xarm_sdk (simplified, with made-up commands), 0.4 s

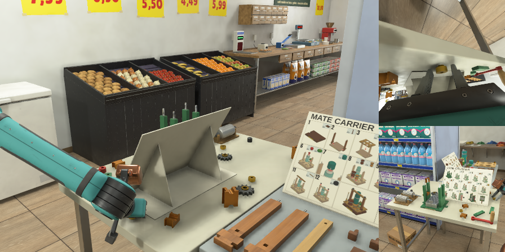R 263 -363 838, 72 16 -68, -21 98 0, 44. Base. Camera -518 -752 1401, 92 25 -31, 26 -97 0
arm.set_servo_cartesian([263.2, -363.4, 837.8, 179.7, 47.3, -168.0])
arm.set_gripper_position(337)
base.move(0.0, 0.0, 0.0)

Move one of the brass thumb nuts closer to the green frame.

arm.set_servo_cartesian([263.1, -364.2, 837.7, 179.7, 47.2, -168.0])
arm.set_gripper_position(0)
base.move(0.0, -0.1, 0.0)
